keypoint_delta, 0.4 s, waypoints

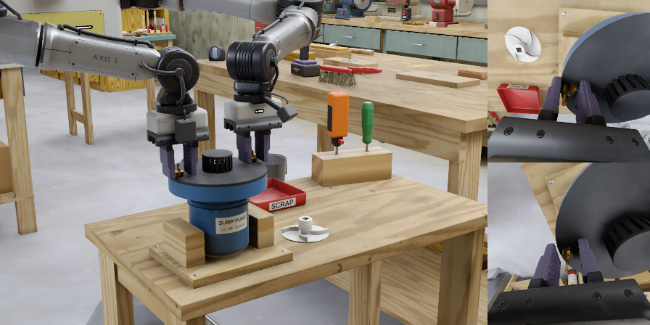R -118 338 1166, 0 100 0, 90 0 44, 29. L 13 337 1248, 0 100 0, -90 0 -43, 24. Base. Camera 526, 0 27 96, 100 2 0

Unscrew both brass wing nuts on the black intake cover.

R499501499484499539516499462 L499501500479500537523499464 B500500500
